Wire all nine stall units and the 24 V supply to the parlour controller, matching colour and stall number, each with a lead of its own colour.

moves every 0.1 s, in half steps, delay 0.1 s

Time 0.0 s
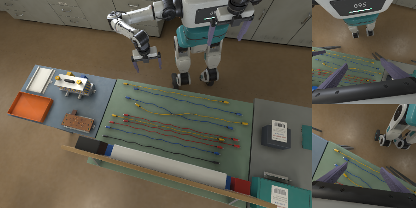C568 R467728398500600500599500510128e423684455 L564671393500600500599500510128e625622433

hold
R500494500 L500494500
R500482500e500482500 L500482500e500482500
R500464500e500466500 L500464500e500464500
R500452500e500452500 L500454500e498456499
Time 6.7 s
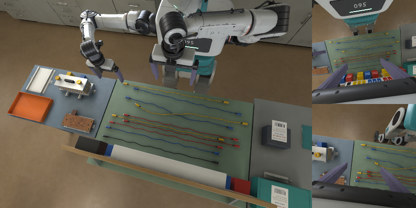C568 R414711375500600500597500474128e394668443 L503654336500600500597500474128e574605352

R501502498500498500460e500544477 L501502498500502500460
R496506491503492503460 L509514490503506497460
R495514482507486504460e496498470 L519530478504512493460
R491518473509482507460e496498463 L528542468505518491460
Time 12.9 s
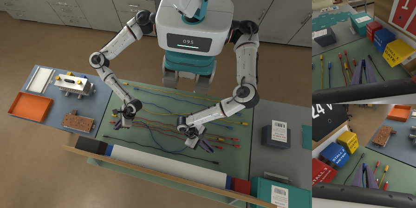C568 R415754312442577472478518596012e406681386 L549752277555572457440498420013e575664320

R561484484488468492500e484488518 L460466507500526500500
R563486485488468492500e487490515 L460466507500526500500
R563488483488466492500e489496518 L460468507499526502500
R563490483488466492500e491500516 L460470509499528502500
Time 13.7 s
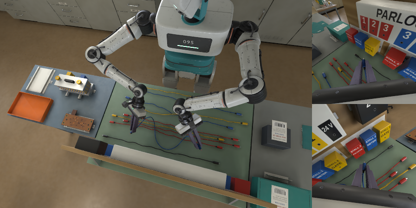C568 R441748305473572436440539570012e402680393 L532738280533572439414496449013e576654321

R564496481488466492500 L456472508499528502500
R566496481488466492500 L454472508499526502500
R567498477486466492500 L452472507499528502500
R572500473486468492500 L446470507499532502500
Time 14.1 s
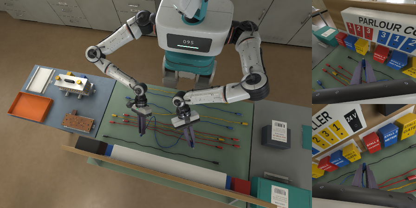C568 R458747300498566425426549545012e401682394 L520731282516571432405494471013e576648322

R578502468490470493500 L441468504499536502500
R577506462491476493500 L439470501499536502500
R577512457493482496500 L438470499499536504500
R570520451495490496500 L436472492499536504500e507484504
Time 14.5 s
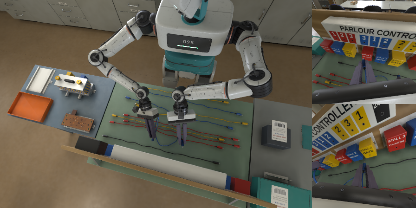C568 R472748294516560421421556527012e405685390 L509725283499571430400493494013e577645323

R559528446497494497500 L438476484499536502500
R542538441 L444484471498530501500
R523542440500500500500 L453494462498522501500
R507538452e536512469 L467502463499514502500
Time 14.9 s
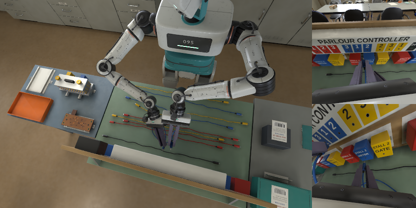C568 R486754282521558421421558521012e415691379 L495719279480570432402492520013e578643323

R496528470 L483506472
R494514486 L494504486
hold
hold
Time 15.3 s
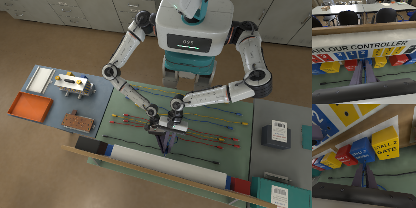C568 R487761274521558421421558521012e421693374 L491720273476570433404491526013e577645323

hold
R498500493 L500502494
R497500489 L496504486
R498500487 L495502482
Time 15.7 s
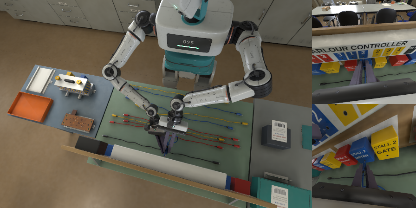C568 R486761274521558421421558521012e421693374 L490720272476570433404491526013e576646323

R496498484 L497500482
R495498482 L497498482
R491496479 L494498477500498500500
R491496474 L494498471
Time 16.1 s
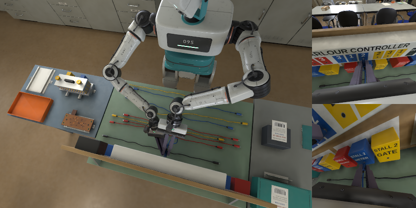C568 R486761271521558422421557521012e422692373 L490720270476570433404491526013e576647323

R490496470 L494498469
R491496474 L495498474
hold
hold
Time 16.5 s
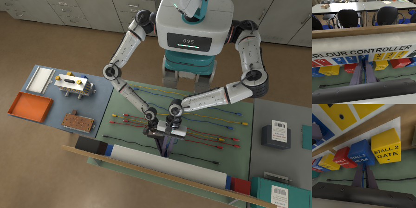C568 R485761270522559423421557521012e423691371 L489720268477572434404492525013e574647323

R497498489 L499500489
R500500500 L501502502
R501500502 L503504505
hold
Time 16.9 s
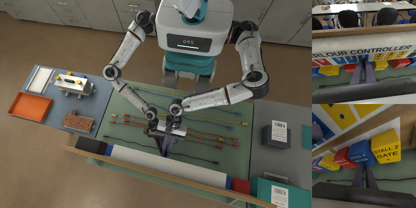C568 R485761270521558421421558521012e422693372 L489720268476570433404491525013e575647322

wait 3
R501500502
hold
R503500505
hold
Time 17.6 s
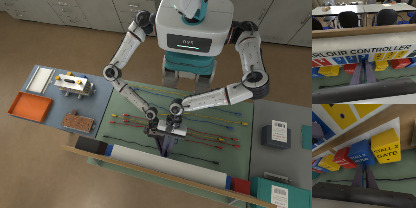C568 R485761270521558421421557521012e422693373 L489721268476570432404491525013e575647323

hold
R500500500500500500500 L500500500500500500500
hold
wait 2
R500500500500500500510 L500500500500500500510
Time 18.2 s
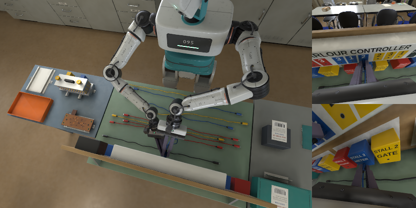C568 R485761270521558421421557521012e422693373 L489721268476570432404491525013e575647323

R500500500500500500508 L500500500500500500508
hold
hold
hold
hold
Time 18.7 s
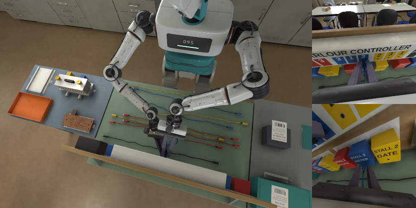C568 R485761270521558421421557521020e422693373 L489721268476570432404491525021e575647323

R502496507 L504498509
R505486520 L513496529502500499500
R504476537 L527494543502496499500
R504466553 L547498555501484498500
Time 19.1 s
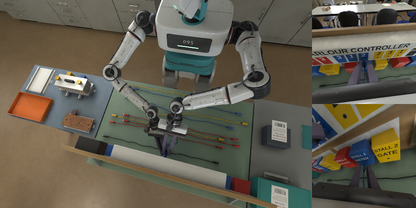C568 R486759272521558421421557521020e421692373 L490720271476570433404491525021e577646323

R497462562 L563504555501474498500
R489464561502504501500 L573512544501468498500
R479470559503508503507 L577520530502464499507
R471478556507514504500 L579524521503464497500e502500501
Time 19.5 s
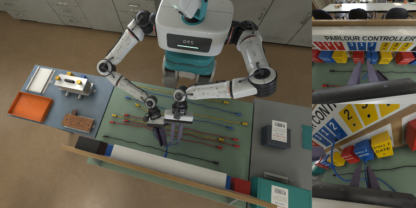C568 R485752285519558421421557522020e413689380 L503721283488570430401492509021e580644323

R464484554509522505500 L579526516501464496500e502502499
R459488549511528505500 L576526511501464496500e505512495
R455494541513532506500 L573530506503468497500e507514496
R455498535512532508500 L565528504502470499500
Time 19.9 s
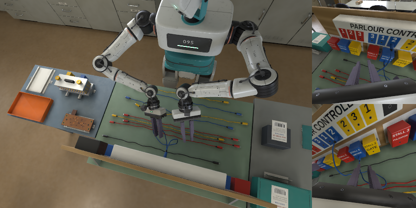C568 R476747299503564423425552541027e409687384 L522727287511571431403494478028e582646322

R457500534512532508500 L560524502501472498500
R456504531514534508500 L558524500501472498500
R456504529514534508500 L558526500501472498500
R455506527512532508500 L558526500501474498500
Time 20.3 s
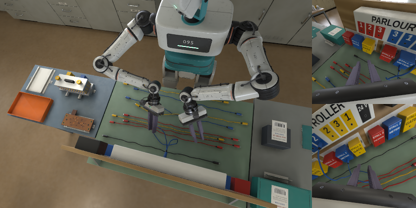C568 R467747305483570431434544561027e411687382 L534732287524572435408494460028e584648322

R456506525512532508500e516498482 L558524500501474498500
R456508525512534508500e516496480 L559524498502472499500
R454508524514534508500e515502484 L557526497502472499500
R454510524514532508500e514506487 L556528499501474496500
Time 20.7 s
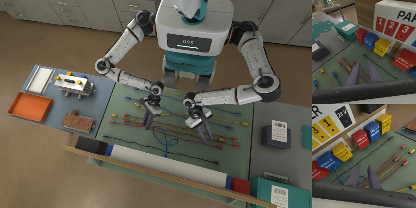C568 R457749311463575444449534579027e414687378 L548738287538572442419496442028e587652321

R454510524512532508500 L556528499501474498500
R456510525512532508500 L556528499501474498500
R456512525512532508500 L556530499501474498500
R456516525512534508500 L555530497501474498500
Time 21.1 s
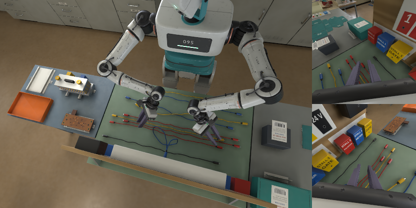C568 R447751317447577464469523592027e417688376 L560744287550572451432497426028e591657320

R456516523512532508500e513494485 L553530496501474498500
R456518523512532508500e511482482 L554534499501472498500e513518499
R457520521512532508500e513486483 L552536498501472498500
R459524521513532506500e516488482 L549536497501474498500
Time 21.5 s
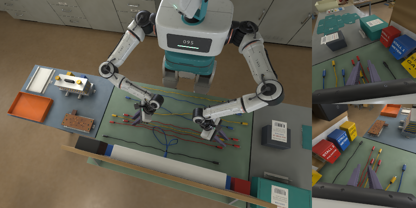C568 R437754322436576486493512599027e419687373 L573751286560571464449499414028e594662320

R462528518513532506500e518492482 L546538499502476499500
R471530515510528507500e524498480 L540540499502476501500
R478528510509524507500e527498479 L530538496500480500500
R486524506507518504500e523504484 L518528497500486500500
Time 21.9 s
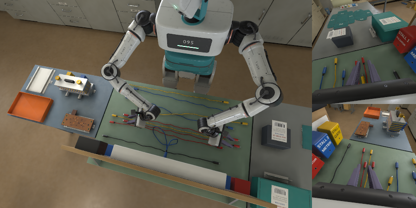C568 R429761326432572509516503599027e424686369 L583760286567571477467500405028e596668320

R493516502504510501500e515506490 L509518498500492500500
R498508501e505500495
hold
R500500500500500500500
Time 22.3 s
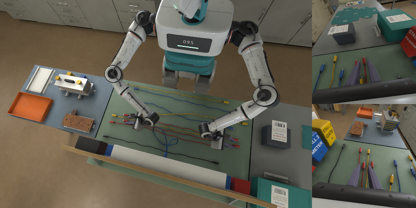C568 R427764327432571518525500597027e427686366 L586764285568571482475500403028e596672320

L500500500
hold
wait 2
R499500498
hold
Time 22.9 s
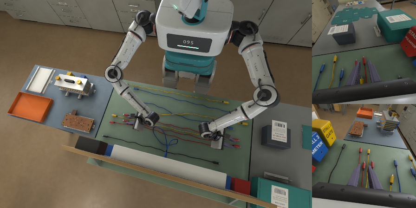C568 R427764327432571518525500597027e427686366 L586764285568571482474500403028e596671320

hold
hold
R487508502500500500491 L513510498500498500500
R476518506 L527520493
R475526507 L529528492e519522505
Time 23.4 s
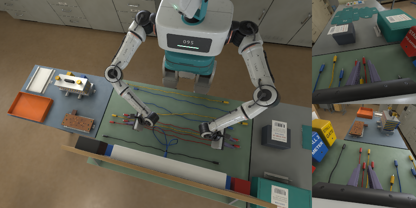C568 R425766327432571518525500597027e426687367 L588766285568571483475500403028e597673320

R481528507 L524530494500498500500e519532507
R488524505 L517528499
R496520501 L507522498
R498510499 L501512498
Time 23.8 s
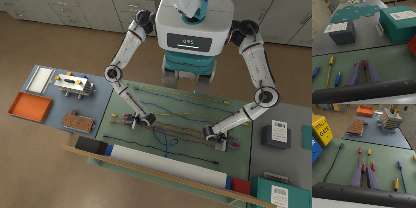C568 R421771328431570518526500597018e426688368 L592771284569571484476501403028e599677321

hold
hold
R500500500500500500481 L500502500500500500473
hold
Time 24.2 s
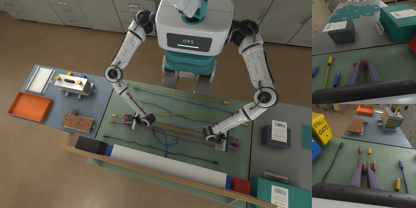C568 R421772328431571518525500597018e426689368 L593773284569571483476500403028e599678321

hold
hold
hold
hold
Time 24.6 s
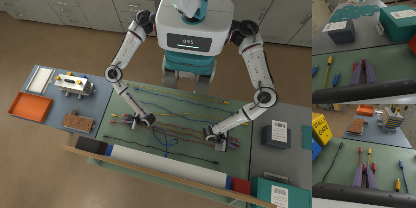C568 R421772328432571518525500597012e426689368 L592773284569571483476500403013e599678321

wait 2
R509480496500498500500 L497490503
R520456495498494499500 L491478504500502500500
R531436492498484499500 L485462500499512502500
R542426491499472498500e486438492 L481454501499522504500
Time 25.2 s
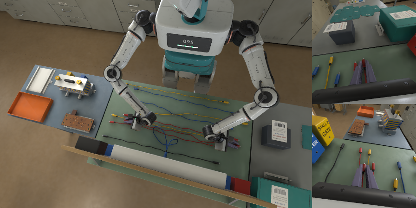C568 R423767328431571516523501597012e425687368 L592770284569571483475500403013e599677321

R552426492497466497500e497416482 L479454500496530505500
R558432494496466499500e504426485 L479456500496534505500e531456507
R565438491498466499500e516432482 L477456500496536505500e529454506
R569446491499466498500e521446485 L473458499498536506500e535462510
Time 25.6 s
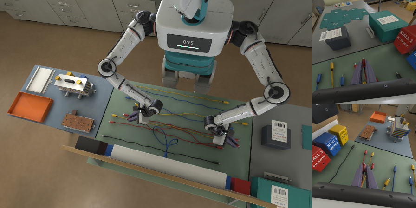C568 R434751326431572496499504600012e424672366 L587760284560572467455497411013e606668322

R572452489497466497500e520460487 L474462497498536506500e542482514
R576456488497466497500e530456483 L470462496496536505500e543490516
R579458487496466499500e541448480 L470462496496536505500
R579462487496466499500e538458484 L468462495496536507500
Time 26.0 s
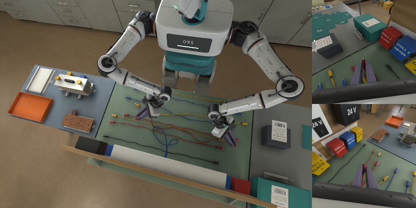C568 R453739323436573474469507595012e432657361 L580750284543574448429492430013e616661326

R578466483497466497500 L469462493496536507500
R579468479497466497500 L467464493496536505500
R582472475497466497500 L466466495496536505500e543500525
R582476474497464497500 L466468495496536505500e549502526
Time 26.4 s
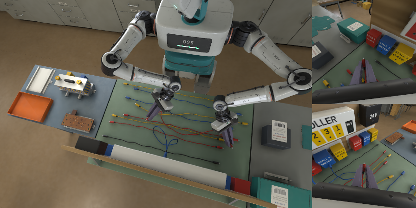C568 R468732320445573458448509585012e437653359 L574743282525574438415487450013e623658329

R582478469497464497500 L465466492496538507500e544496529
R580482467497466497500 L463466492496538507500
R579488464497466497500 L463470492496536505500
R579490458495464496500 L462470489496536505500
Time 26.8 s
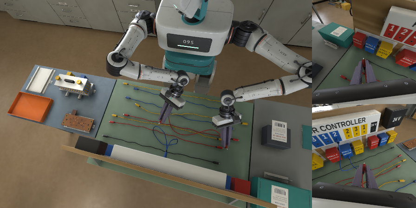C568 R486727313460572444427512568012e444650357 L566735281503573431405482476013e632657335

R576496451495464496500e519510493 L462470489498536508500
R573502442497464497500e512516493 L460468488498536508500
R563516426497466497500 L457466484496534507500
R547532414495470496500 L454466481496530505500
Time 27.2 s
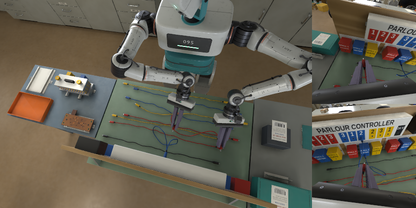C568 R504726302478571433412515545012e449651355 L557728279481571432403477504013e639656341

R521548410497476497500 L453470476497524503500
R500560413499482498500 L454474472499518504500
R491572423498488499500 L455478467499510502500
R492582433498494499500 L459486461
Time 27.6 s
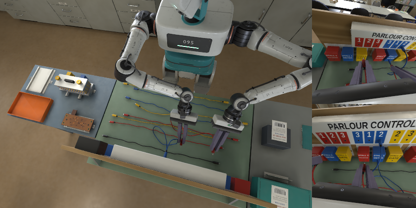C568 R510736283491570429405517528012e450659353 L547721273466569436406474523013e637653340

R494586446 L468494458
R495582459 L476500460e467490478
R497566474 L484504468e475494485
R498546485 L492506477e484502489
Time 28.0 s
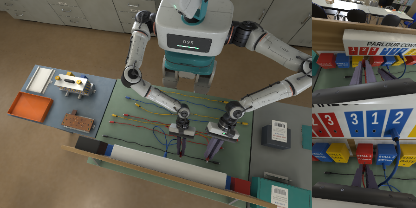C568 R509753270493570429405517525012e455672352 L539720264465569436406474524013e629650334

R498524493 L497504489e497500497
hold
hold
hold
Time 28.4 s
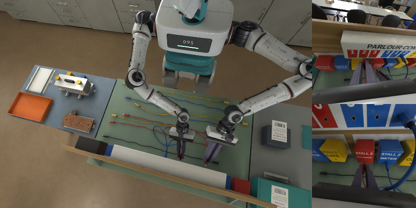C568 R509760268494570428405517525012e457677352 L538720261465568436406474524013e627650333

hold
R498502493 L498500491
R498502487 L497500482
R496500484 L495500482
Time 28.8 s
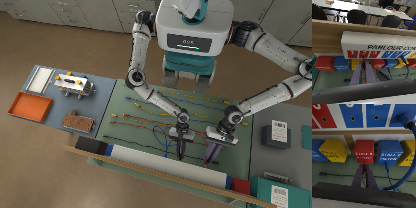C568 R508760267493570429405517525012e458677352 L537720259465568436406474524013e626650332

R496498484 L496500484
R494498484 L497498482
R493498479 L496498478
R491496473 L496496472498500501500
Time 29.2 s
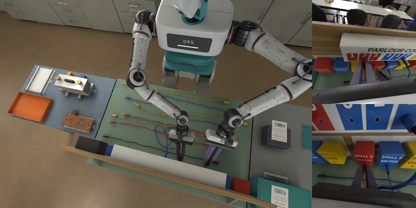C568 R508760264494571429405517525012e459678352 L537720257465569437406474524013e624649331

R490496470 L495496467
L496496472
R492494477494500500500
hold
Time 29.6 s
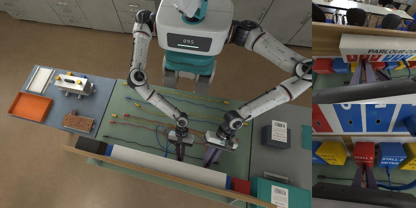C568 R508760263494571430405517525012e460678352 L536720256464570438407474525013e623649331

hold
R497498489e502496499 L499498489
R498500499e498496499 L501500502
R499500502e500496500 L503500505
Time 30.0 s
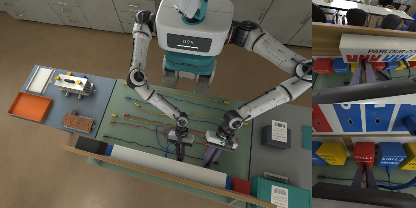C568 R508760263494570429405517525012e459677352 L536721256464569437407474525013e624650331

Re500502500
hold
hold
L500500500500500500500
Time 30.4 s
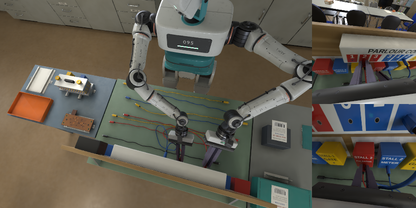C568 R507760263494569428405518525012e459677352 L536721256464568436407474525013e624650331

hold
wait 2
R500500500500500500510 L501500502500500500510
R500500500500500500508 L501500502500500500508
hold
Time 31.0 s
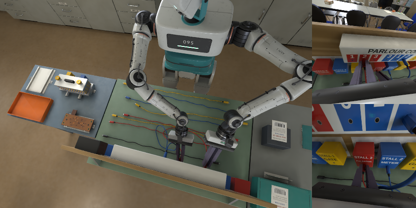C568 R507760263494569428405518525012e459677352 L536721256464568436407474525013e624650331

hold
R501500502
R502490515 L502498507
R504476530 L505496518
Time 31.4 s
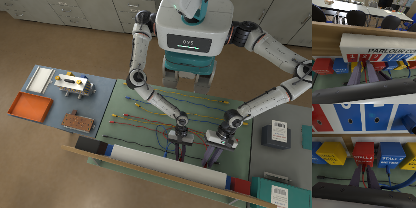C568 R508760264494569428405518525020e459677352 L537721256464568436407474525021e625651331

R506458552 L510492532501498498500
R507446571 L514494539501496498500
R500440579500502500500 L513498543502490499500
R495440584502504501507 L515502544502482499507
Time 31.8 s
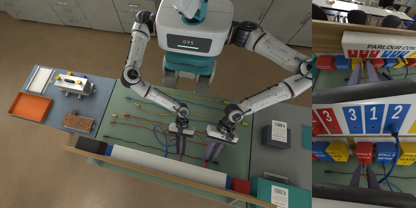C568 R509751275494569428405518525020e452670352 L539720263465568436406475524021e628650334

R489440584502508501500e477450508 L515506542503474497500
R478444583501512502500 L518512540504470495500
R464450583503518503500 L520516539504468493500
R452454582504524501500 L521522537504466493500
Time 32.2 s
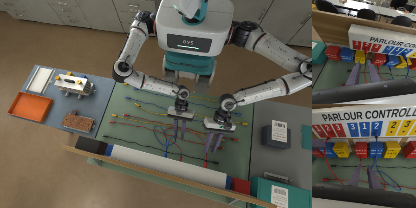C568 R505737296489570429407517531027e444658355 L543721273481571432403477502028e625650332

R437464574504530501500 L519526535504466495500
R424476562505534504500 L520528533504468495500
R415488551505536504500 L521528529502470492500e452502478
R411496543505538504500 L520530524502470492500e448504479
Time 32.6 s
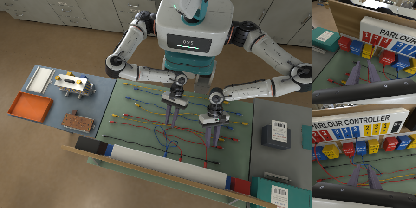C568 R493730310475571434414515549027e440655357 L547726280499573431404480480028e618651328

R408502538505538504500 L517532521504468495500
R407506534505538504500 L519534522504468495500
R408512532505536504500e465502519 L519534520504470495500
R410516531503536503500 L517534519504470495500
